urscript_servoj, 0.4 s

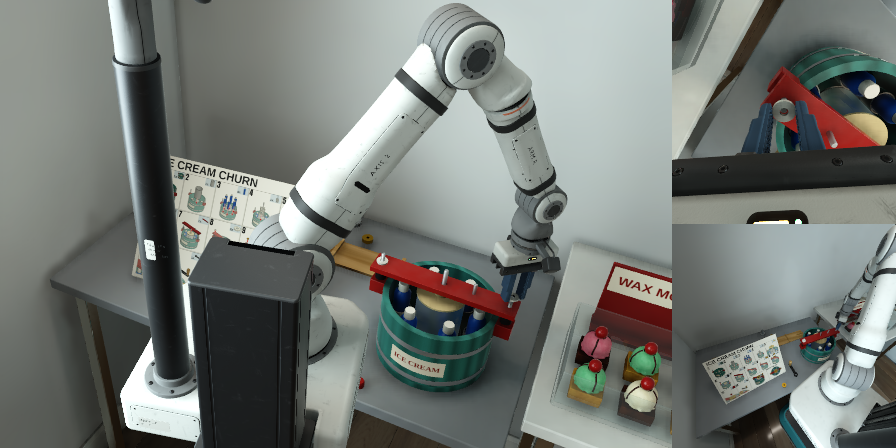R joints 58 31 118 0 30 95, 305 -391 967, 0 0 -100, -46 89 0, 23. Torso joints 599. Base. Camera -750 -182 1852, 80 11 -59, 18 -98 6
servoj([1.0117, 0.5495, 2.0619, 0.0035, 0.5296, 1.6507])
rq_move(202)
set_torso([0.599])
set_base([0.000, 0.000, 0.0000])

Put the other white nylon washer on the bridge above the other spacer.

servoj([1.0114, 0.5630, 2.0631, 0.0044, 0.5149, 1.6504])
rq_move(216)
